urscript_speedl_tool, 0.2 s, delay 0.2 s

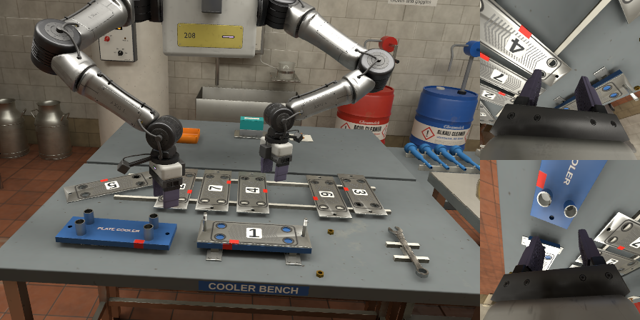R -167 478 864, -1 100 0, -52 0 85, 59. L 126 479 1045, 0 100 -1, 53 -1 -85, 59. Base. Camera 606, 2 39 92, 100 -5 0

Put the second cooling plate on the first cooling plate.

speedl(in_tool([-0.007, 0.039, 0.003, 0.01, 0.00, -0.58]), a=5) # right
rq_move(95) # right
speedl(in_tool([-0.003, -0.243, -0.003, -0.01, 0.01, -0.60]), a=5) # left
rq_move(95) # left
set_base([0.000, 0.000, 0.00])
